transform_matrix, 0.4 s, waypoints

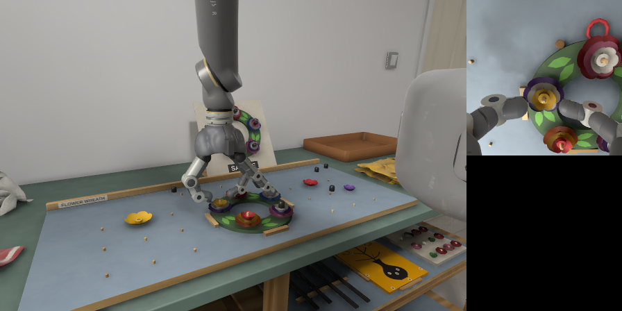R 575 17 60, 0 0 -100, -23 -97 0, 36, tips 0 -32 157, 30 119 161, 0 28 160, -30 122 160. Base. Camera 79 352 327, 77 -58 -27, -60 -80 0
matrix: 0.972 -0.233 0.004 0.575 -0.233 -0.972 0.003 0.017 0.003 -0.004 -1.000 0.060; gripper: 0.036; thumb: 0.000 -0.032 0.157; index: 0.030 0.119 0.161; middle: 0.000 0.028 0.160; ring: -0.030 0.122 0.160
base: 0.000 0.000 0.000

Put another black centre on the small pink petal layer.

matrix: 0.960 -0.281 0.005 0.593 -0.281 -0.960 0.000 -0.120 0.005 -0.002 -1.000 0.077; thumb: 0.000 -0.031 0.158; index: 0.030 0.124 0.158; ring: -0.030 0.125 0.157
